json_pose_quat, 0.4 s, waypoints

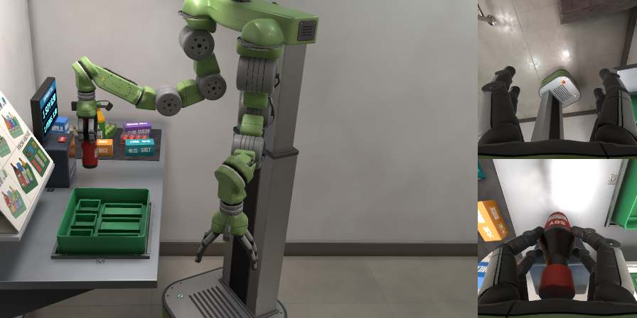R 451 -307 170, 0 0 -100, 43 90 0, 38, tips 19 -27 145, 18 28 146, -18 26 146, -18 -26 145. L 323 487 126, 0 0 -100, 79 -62 0, 126, tips 18 74 147, 18 -74 147, -18 -74 147, -18 74 147. Base. Camera 938 1430 968, -50 -75 -44, -85 52 8
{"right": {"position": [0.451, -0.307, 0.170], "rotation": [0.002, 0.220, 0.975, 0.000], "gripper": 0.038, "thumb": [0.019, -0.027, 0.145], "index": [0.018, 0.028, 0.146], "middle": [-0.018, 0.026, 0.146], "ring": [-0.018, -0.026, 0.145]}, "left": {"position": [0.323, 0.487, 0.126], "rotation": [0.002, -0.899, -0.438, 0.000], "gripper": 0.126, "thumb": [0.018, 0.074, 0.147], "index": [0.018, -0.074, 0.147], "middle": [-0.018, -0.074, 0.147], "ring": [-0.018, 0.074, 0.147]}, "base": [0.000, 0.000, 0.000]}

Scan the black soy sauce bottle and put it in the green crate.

{"right": {"position": [0.508, -0.165, 0.201], "rotation": [0.002, 0.220, 0.976, 0.001], "gripper": 0.023, "thumb": [0.018, -0.001, 0.135], "index": [0.019, -0.010, 0.129], "middle": [-0.017, -0.011, 0.129], "ring": [-0.017, 0.011, 0.128]}}
